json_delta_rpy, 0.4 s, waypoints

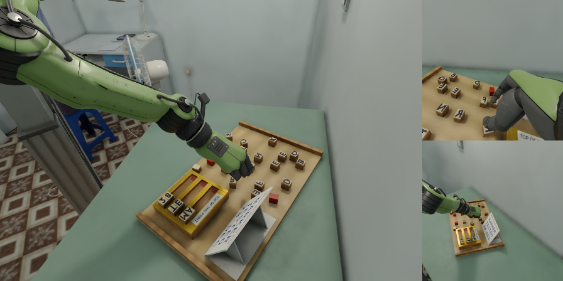R 304 -581 904, 35 8 -93, 26 -96 2, 18, tips 15 23 124, 15 70 126, 7 43 74, -10 40 66. Base. Camera 46 -919 1361, 37 67 -64, 84 -54 -8

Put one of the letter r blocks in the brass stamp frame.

{"arm": {"position": {"x": 9.2, "y": 2.3, "z": -9.9}, "rotation": {"roll": -0.9, "pitch": 1.0, "yaw": -28.1}, "thumb": {"thumb_x": 0.2, "thumb_y": 0.3, "thumb_z": 0.8}, "index": {"index_x": -0.1, "index_y": 0.1, "index_z": 0.0}, "ring": {"ring_x": 0.0, "ring_y": 0.0, "ring_z": -0.7}}}
